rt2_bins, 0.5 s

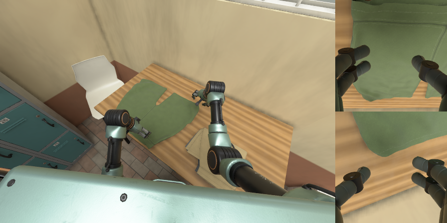R 654 -151 118, 42 10 -90, 53 78 33, 54, tips 0 -36 145, 12 35 146, -12 35 146. L 407 176 119, 27 -20 -94, 61 80 0, 54, tips 0 36 145, 12 -35 147, -12 -35 147. Base. Camera 122 5 741, 56 6 -83, 10 -99 0

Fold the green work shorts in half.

0 128 128 128 128 128 128 144 128 128 128 128 128 128 128 128 128 128 128 128 128 128 128 145 128 128 128 128 128 128 128 128 128 106 64 147
